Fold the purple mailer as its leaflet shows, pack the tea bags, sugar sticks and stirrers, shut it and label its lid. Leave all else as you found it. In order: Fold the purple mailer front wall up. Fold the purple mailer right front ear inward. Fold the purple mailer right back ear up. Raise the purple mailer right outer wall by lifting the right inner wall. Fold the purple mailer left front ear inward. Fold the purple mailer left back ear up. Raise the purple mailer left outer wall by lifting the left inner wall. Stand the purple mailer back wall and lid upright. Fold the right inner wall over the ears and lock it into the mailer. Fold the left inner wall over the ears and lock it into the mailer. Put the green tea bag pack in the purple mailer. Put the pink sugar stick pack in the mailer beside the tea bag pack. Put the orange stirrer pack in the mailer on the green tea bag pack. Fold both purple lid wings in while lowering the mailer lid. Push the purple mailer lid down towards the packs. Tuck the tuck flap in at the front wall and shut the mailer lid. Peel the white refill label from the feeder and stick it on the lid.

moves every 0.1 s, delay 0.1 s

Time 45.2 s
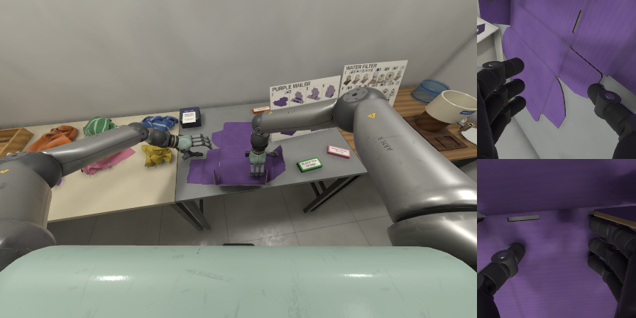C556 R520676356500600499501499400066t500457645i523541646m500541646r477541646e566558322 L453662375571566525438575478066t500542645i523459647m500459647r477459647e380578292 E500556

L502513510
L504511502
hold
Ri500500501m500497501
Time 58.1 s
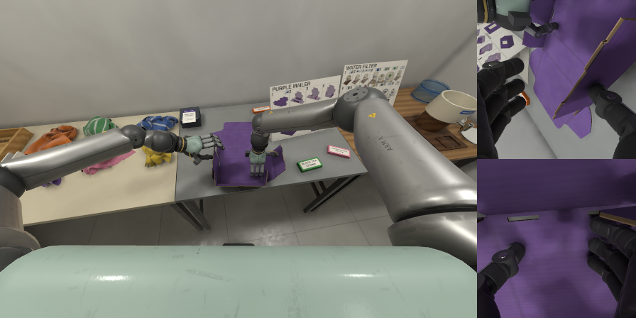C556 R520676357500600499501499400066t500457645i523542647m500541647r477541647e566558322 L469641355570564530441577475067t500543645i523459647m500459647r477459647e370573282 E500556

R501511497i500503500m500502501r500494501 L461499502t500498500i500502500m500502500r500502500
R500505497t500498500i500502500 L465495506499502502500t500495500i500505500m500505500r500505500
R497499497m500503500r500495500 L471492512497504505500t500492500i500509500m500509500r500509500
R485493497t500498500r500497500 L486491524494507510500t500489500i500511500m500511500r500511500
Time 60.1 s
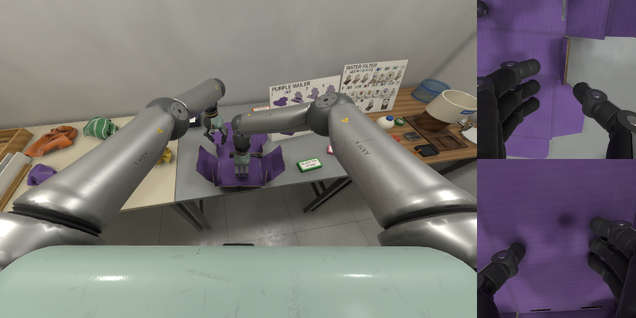C556 R502676355500600499501499400066t500458645i523541646m500542646r477542646e551561321 L470656385507599486400507500034t500527645i523475647m500475647r477475646e456563320 E500556

L499500499500500501500
Ri500499501m500498501
Rr500498501
Rt500499501
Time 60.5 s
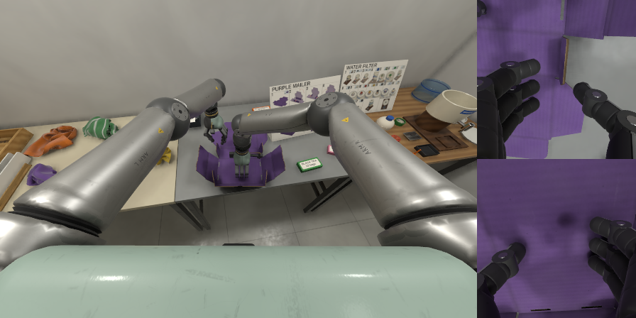C556 R501676355500600499501499400066t500458645i523542647m500542646r477542646e551560321 L470656385506599486400506500035t500527645i523475647m500475647r477475646e456563319 E500556

hold
L498500499
Rt500499501i500499500 L497500499e496498501
Rm500498500
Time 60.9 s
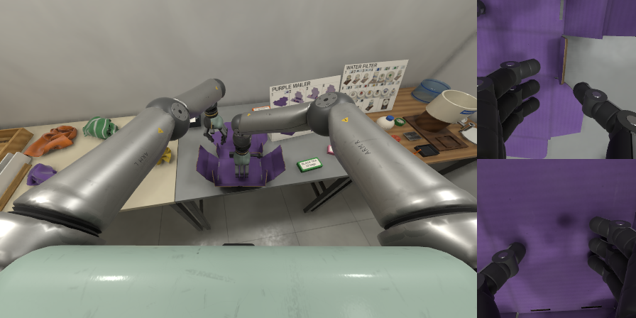C556 R502676355500600499501499400066t500458645i523541647m500542647r477542647e551560321 L469656385506599486400506500035t500527645i523475647m500475647r477475646e456563320 E500556

Rr500498500
R501512497500499500500m500497500r500497501
Ri500499500
R501512498t500499501 L499504498t500497500i500503500m500503500r500502500
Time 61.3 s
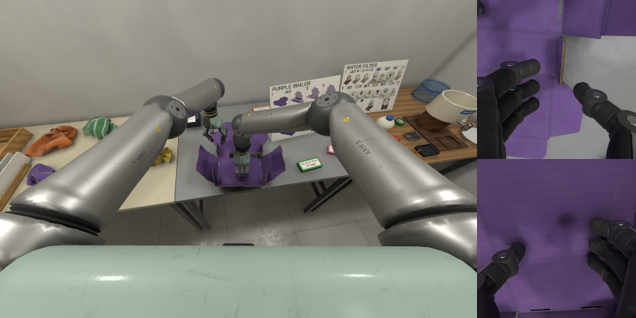C556 R502676355500600499501499400066t500457645i523541647m500541646r477541646e551560322 L469656385506599486400506500035t500527645i523475647m500475647r477475646e455562320 E500556

R501513498 L498515497500500499500t500495500i500505500m500506500r500504500
R501514498 L498523496500500498500t500495500m500505500r500504500e493509500
R501515498 L498524495500500498500t500498499i500501499m500501499r500501500e489505501
L498518496t500491497i500505498m500505498r500504499
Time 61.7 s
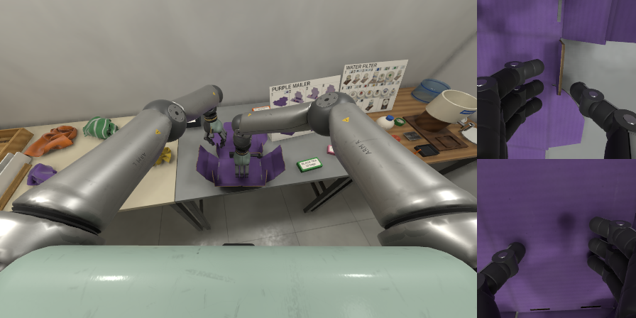C556 R501676355499600499501499400066t500457645i523541646m500541646r477541647e551561322 L469663384508599486400508500026t500523645i523479647m500479647r477478646e453564320 E500556

L498511498500500499500t500498500i500503500m500503500r500502500
L500505500t500497501i500503501m500504501r500504501e503509497
L500501500t500498501i500503501m500503501r500503501e501503499
Rm500497501 L501500499t500497500i500504500m500505500r500504500e499499500
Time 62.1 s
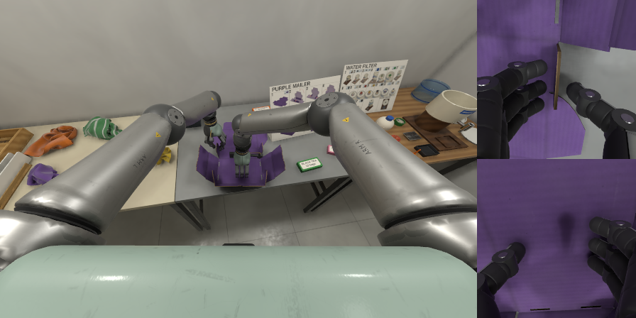C556 R502676355499600499501499400066t500457645i523541646m500541646r477541647e551561322 L469668384509599486400509501019t500520645i523482647m500482647r477481647e452567320 E500556

Lt500496500i500505500m500505500r500506500e503503499
Ri500498501 Lt500496500i500505500m500505500
Rt500499500 Lt500496500i500505500m500505500r500505500
Lt500496500i500505500m500505500r500506500e503505498
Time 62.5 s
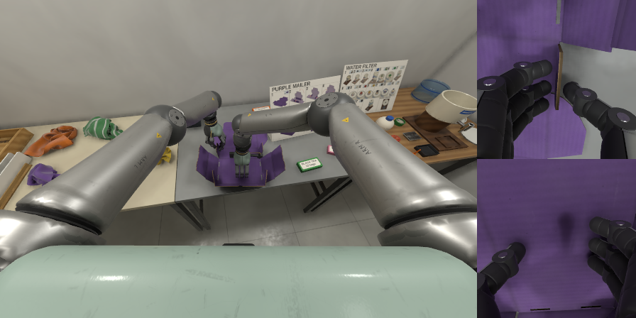C556 R502676355499600499501499400066t500458645i523541647m500541647r477541647e551561322 L469668384509599486400509501010t500516645i523487647m500488647r477486647e453567320 E500556

Ri500498500 L498501500t500496500i500505500m500505500r500506500
Lt500496500i500505500m500505500r500506500
Rr500497500 Lt500496501i500505500m500505500r500506500
Rm500496500 Lt500498501i500504500
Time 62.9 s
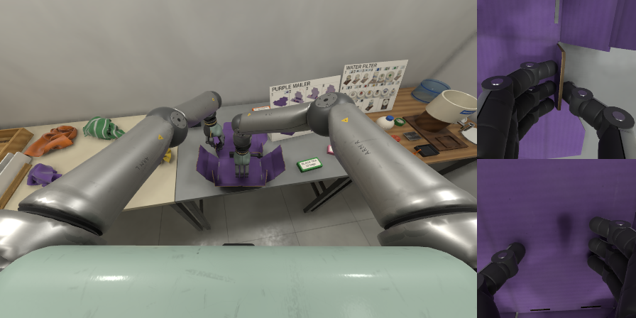C556 R502676355500600498501498400066t500457645i523541647m500541647r477541647e551561322 L468668384509599486400509500001t500512645i523492647m500493647r477492647e453569319 E500556

Lt500489495i500505497m500506497r500506497
Rt500499501 Lt500478487i500510494m500511494r500511494
R501515498 Lt500471480i500514491m500515491r500515491
Lt500473482i500514493m500515492
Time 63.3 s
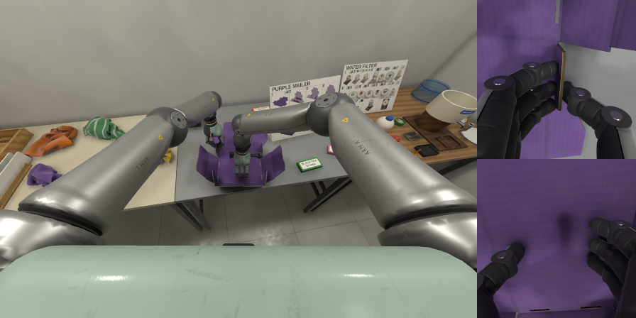C556 R502676355500600499501499400066t500457645i523541646m500541646r477541646e551561322 L468668384509599486400509501000t500510644i523494646m500494647r477495646e454569319 E500556

Lt500473483i500516493m500517492r500516492
Rr500497501 L497501498502499500500
L498499497505499500500
L498498493506500500500
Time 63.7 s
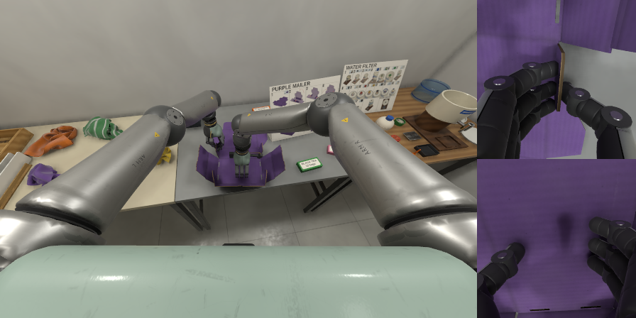C556 R501676355500600499501499400066t500457645i523541646m500541646r477541646e551561322 L468668383509599489400509500000t500509644i523495646m500494646r477494646e452568320 E500556

L500496493507500501500
L501494491510500501500e447490501
Rm500496501 L501492488511500500500
L501491485508500500500
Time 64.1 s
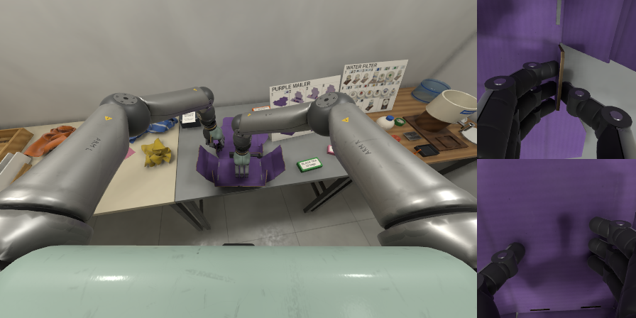C556 R501676355500600499501499400066t500457645i523541646m500541646r477541646e551561321 L469666380508600502400508502000t500509644i523494646m500495647r477495646e432561321 E500556

L502492482504499501500
L504494480502496502500
L506496478501493503500i500517491r500514494
L507499476500492502500
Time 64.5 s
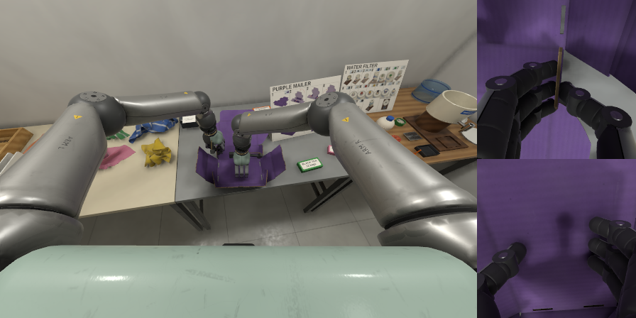C556 R501676354499600499502499400065t500459645i523541647m500541647r477541647e552560321 L470664374506599511400506499000t500509644i523494647m500495647r477496645e419559319 E500556

Ri500498501 L506502476499492500500
L504505479499493499500
Rt500497502 L503506482499495499500
L502506487498497499500
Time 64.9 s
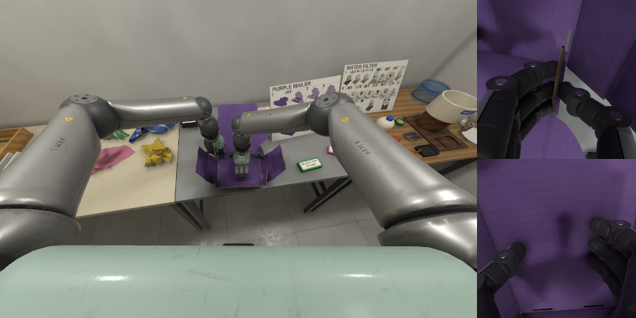C556 R501676355500600499502499400065t500459645i523541647m500541647r477541647e551560321 L471664367505599515401506488000t500509644i523495647m500495647r477495646e414560318 E500556

hold
Rt500496501
hold
Ri500499500m500496500 L501505493t500475485i500516491r500514493
L502509487498499497500t500479488i500514493m500514493r500512495
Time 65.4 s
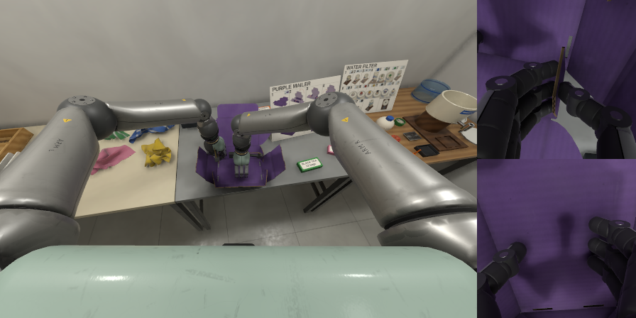C556 R501676355500600499502499400065t500458645i523541647m500541647r477541647e551560322 L472664366505599516401507487000t500509644i523495647m500495647r477495646e413561318 E500556

Rt500495500 L502514481498497494500t500481489i500512493m500513493r500511495
L501519479499497493500t500483491m500512494r500509496
Rt500494500i500501500m500498500r500498500 L501522482499498494500t500485492i500512493
R504513499t500492500i500503500m500500501r500501500 L500526487498499496500t500487494r500509496
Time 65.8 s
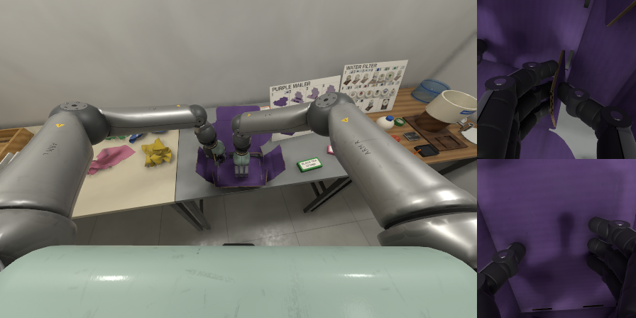C556 R501676355499600499502499400065t500458645i523540646m500540646r477540647e551561322 L472666362511598518402514484000t500508643i523493648m500494647r477494646e407563315 E500556

R504510499500501499500i500504501m500501501r500502501 L500528493498499497500t500488495i500514493m500513494r500508497
R504501500i500505501m500502501 L500529497t500489496i500516492
R504490501i500504501 L499530498t500488496i500512495m500511496r500508497e509512501
R505475501500501500500t500493500i500505500m500507500r500506500 L499528498
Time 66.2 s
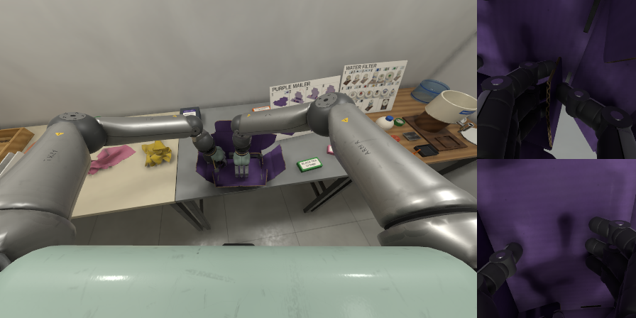C556 R502676355500600499502499400068t500453645i523542647m500539647r477540647e552561323 L473673360516597519403519482000t500507642i523491647m500493647r477495646e404568314 E500556

R508462500501501501500t500490499i500506499m500509499r500508499 L500520497t500488495
R520456495502501504500t500490499i500506499m500508499r500508499e539465502 L499515495
R533455490503501506500t500492499
R544457487504501507500t500500499i500502500m500503500r500503500
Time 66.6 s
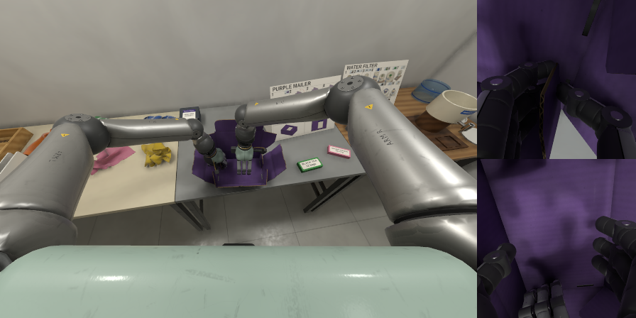C556 R506662353498600501501501400084t500446645i523548647m500547647r477547647e562550322 L473676359516597518404519482000t500507642i523491647m500493647r477495646e406569313 E500556

R547461486505501508500t500504500
R549466485505501508500t500505500
R553472483504501508500
R556481482504501508500
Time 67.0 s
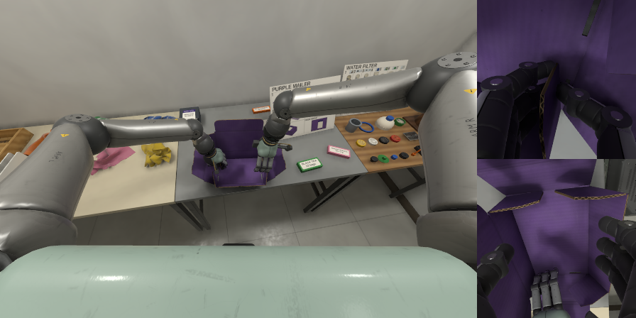C556 R525644347486599509499509400086t500446645i523550647m500550647r477550647e594538314 L472676359516597518404519482000t500507642i523491647m500493647r477495646e405569313 E500556

R556493482505500508500e565502448
R553511482505501508500e556513447
R544528484505501508500e544527451
R528541489505501507500e530536464
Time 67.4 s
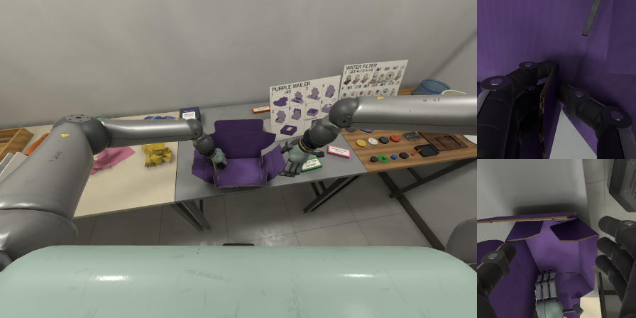C556 R549641340474595517496517402085t500447645i523550647m500550647r477550647e623539292 L472676359516597518404519482000t500507642i523491647m500493647r477495646e405569313 E500556

R511548493504501506500e513533482
R493543497503501503500
R479533498503501501500
R471517498507502497500
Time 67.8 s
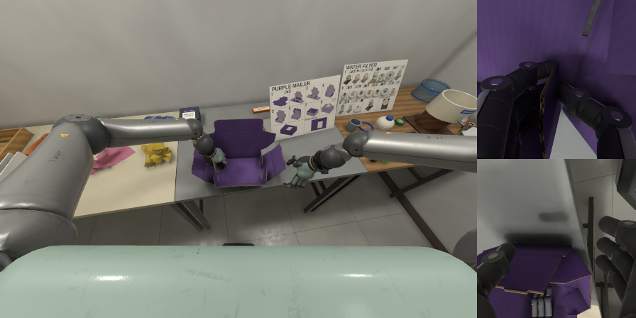C556 R555659336467591523493522403085t500447645i523550647m500550647r477550647e629552283 L472676360516597518403519482000t500507642i523491647m500493647r477495646e404569313 E500556

R468506496511503493500
R472498496513503487500
R476496495514503481500
R474495496514502481500
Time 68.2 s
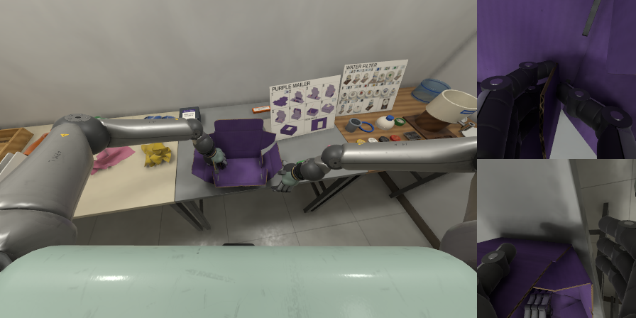C556 R543663335478590537493536407085t500447645i523550647m500550647r477550647e622557293 L472676359516597518404519482000t500507642i523491647m500493647r477495646e405569313 E500556

R471495497513501484500e432509549
R473495498509501490500e441510537
R479496500505501496500t500501501
R488498500
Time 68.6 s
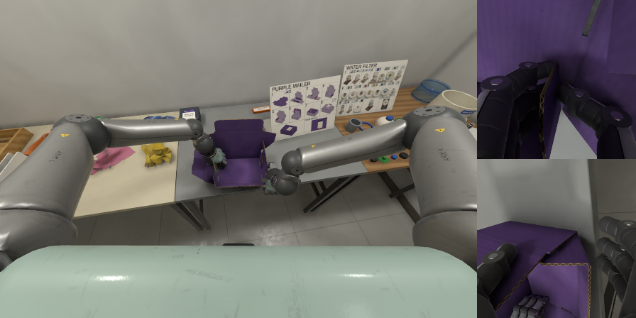C556 R532661334498585553501553415085t500448645i523550647m500550647r477550647e598561311 L473676359516597518404519482000t500507642i523491647m500493647r477495646e405569313 E500556

hold
R498499501500499499500
hold
hold
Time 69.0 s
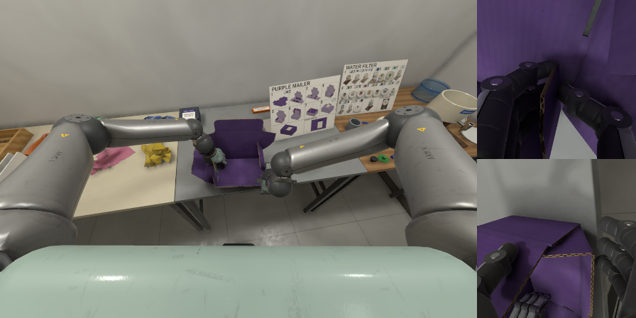C556 R529661334499584555500555416084t500449645i523550647m500550647r477550647e593563314 L472676359516597518403519482000t500507642i523491647m500493647r477495646e405569313 E500556

R493499505t500500499i500498500m500499500r500499500
R489497509499497500500t500504499i500495500m500495500r500495500 Lt500489496i500511496m500510496
R488496514496497499500 Lr500507497
R490497518493499499500i500495500m500495500r500500501 L499513496t500490496
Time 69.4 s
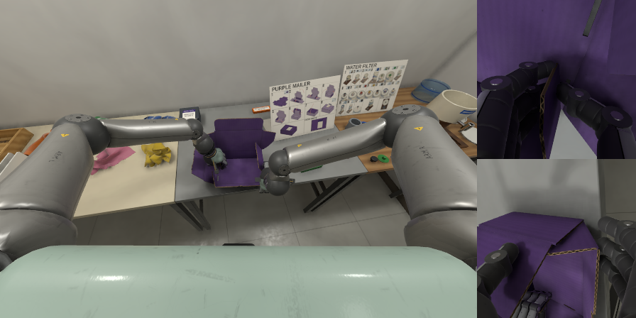C556 R527660335499584555502555416081t500451645i523549647m500549647r477550647e592563314 L472676359516597518403519482000t500507642i523491647m500493647r477495646e405569313 E500556

R491499517487499499500t500502500i500495500m500501500r500502500 L499508496
R492501513483499499500i500495500m500501500 L500503496497500501500m500509496
R494502509484499500500 L500500497493500501500
R497502504487500500500t500503501i500499500 L500498498491501500500
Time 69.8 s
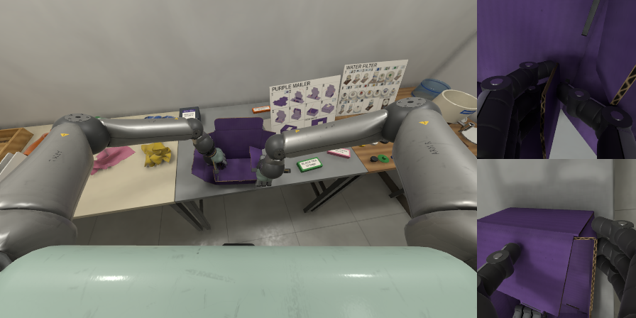C556 R524660341499591541503541409078t500453644i523543647m500549646r477550647e590559315 L472676359515597517403518482000t500508643i523491647m500493647r477495646e405569313 E500556

R499505501485500500500t500504501
R500508500483500499500t500506500i500497500m500497500r500497500 L502505496
R499509500486500496500t500511500i500494500m500494500r500494500e481500507 L501513495502500500500
R497512500488501493500t500516499i500491499m500492500r500491500e470502510 L501519494505500500500
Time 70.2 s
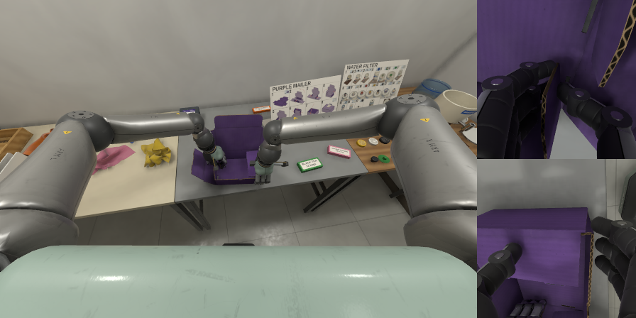C556 R523660342500598522503522403076t500454644i523543647m500548646r477550647e588558316 L472675359515598510403517481000t500508643i523491647m500493647r477495646e408568314 E500556

R491519502484501491500e455508512 L501519495505500500500
R486527502479501490500t500518499i500490499m500493500r500493500e443511511 L500520495
R491526504481501493500i500492500m500494500r500495500e451508507 L499520495499501501500
R498522503486502498500t500507500i500492500m500494500r500495500e469509503
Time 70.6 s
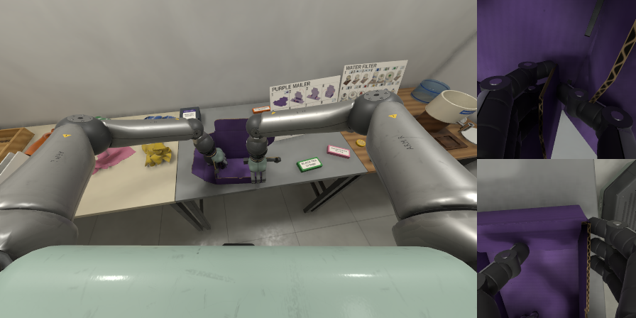C556 R520666343512599504504504400058t500465644i523537646m500540646r477541647e571559322 L473677360516597518404519482000t500507642i523490647m500493647r477495646e406570314 E500556

R509514502491502500500i500491500r500496500
R517506503t500500501m500496500
R520500503500500500500t500498501m500498500
R522498502501500499500t500498501i500495500m500499500r500499500
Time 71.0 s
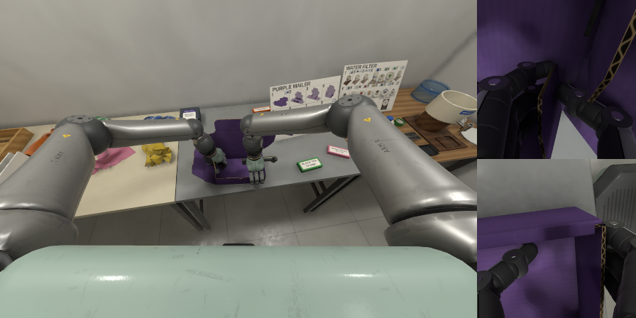C556 R520672343514599490502490401048t500471644i523534647m500536647r477537647e564562322 L473677360517597518404520482000t500507642i523490647m500493647r477496646e406570313 E500556

R522498501501501499500t500498501r500501500
R521498500501501498500t500501500i500497500m500499500r500499500
R518502501499502498500t500492500i500509500m500505500r500504500
R512506501496503498500t500497500i500504500m500499500r500498500
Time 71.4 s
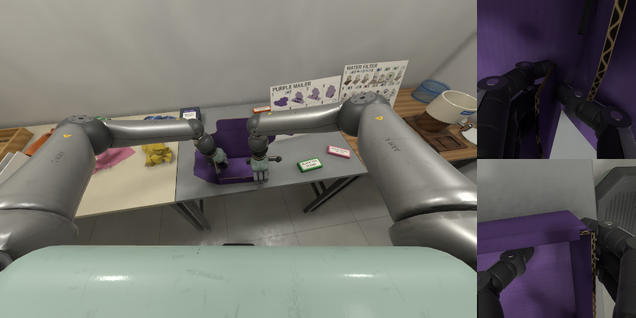C556 R525671343513599493505492400051t500467645i523530647m500535647r477536647e570560321 L474677360518597518404521482000t500506641i523488647m500492647r477494646e406570313 E500556

R510507500t500493500i500507500m500502500r500501500
R509505501497503498500t500490500i500506500m500504500r500504500
R508504501t500489500i500506500m500505500
Rt500490501
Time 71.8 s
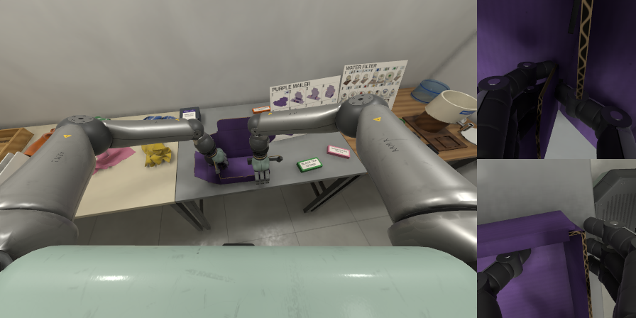C556 R526672343513599490504489401057t500463644i523537647m500537647r477537647e569561321 L474677360517597518404521482000t500506641i523490646m500492647r477493647e406570313 E500556

Rt500491501
R501500501500500500500t500492501 L501500501500500500500
Rt500492501
R501500500 Lt500491497i500509497
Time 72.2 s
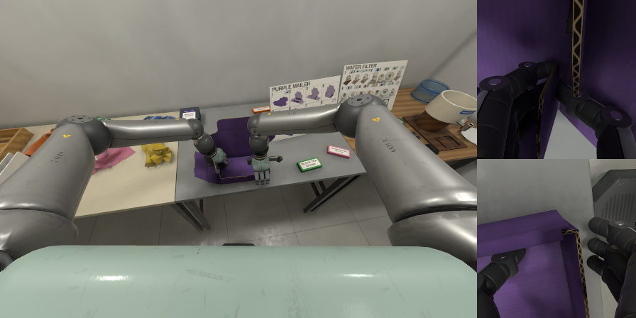C556 R526673343514599490504489401067t500456645i523541647m500541647r477541647e569561321 L473676360518597517404521482000t500507642i523492647m500492647r477492647e405570313 E500556

Rt500498500 L500502496
hold
Rt500502500
Rt500503500
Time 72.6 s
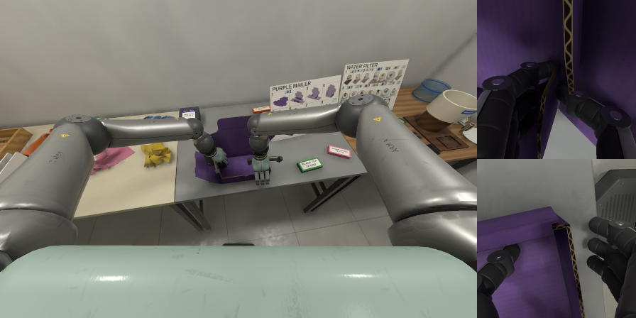C556 R526673342513599489504488401072t500451645i523541647m500541647r477541647e569561320 L474676359518597518404521483000t500507643i523492647m500492648r477492647e405569312 E500556

R502501499499500500500t500504500 L498507496499500501500
R505504499497501500500t500505500 L496517491499500503500
R506506499497501500500 L494521488
Rt500504500 L493522488498500503500
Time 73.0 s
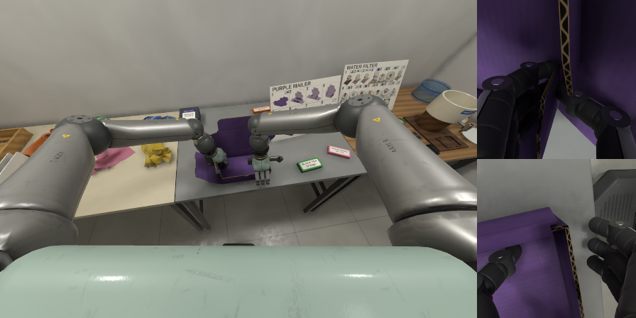C556 R526673342513598487503487401069t500454645i523541647m500541647r477541647e569562320 L474677359517597518404520483000t500506642i523492647m500492648r477492647e406570312 E500556

Rt500504500
Rt500504500
Rt500504500
R505502502499500499500
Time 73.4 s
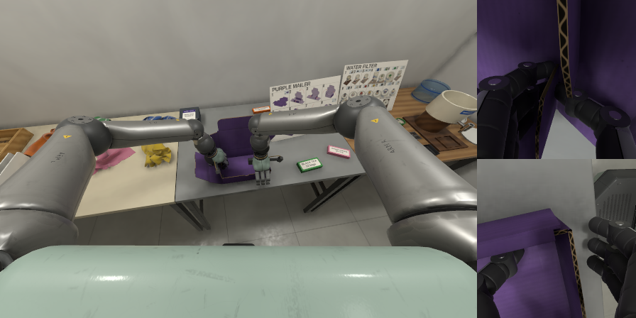C556 R526674343513598487504486401067t500456645i523541647m500541647r477541647e568562321 L474677360517597519404520482000t500506642i523491646m500491648r477491648e406570313 E500556

R507501509499496499500
R509500514500494499500
R511499517501494499500
R513498515502495499500t500496500
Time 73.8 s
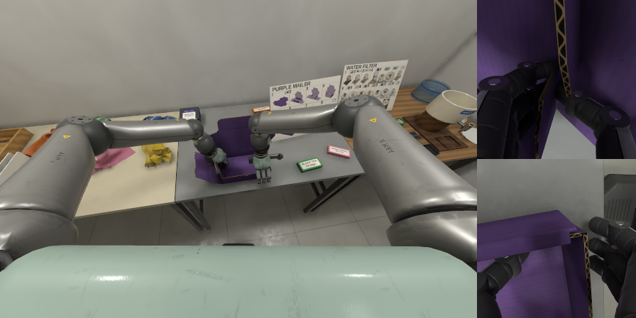C556 R527674346513598488511486402060t500463645i523541647m500541647r477541647e567562321 L474677360517597519404520482000t500505642i523490646m500491648r477491648e406570313 E500556

R515496510502498499500t500495500 L494521489
R516496507503500499500
R516497505t500494500
R514499504501502499500t500494500
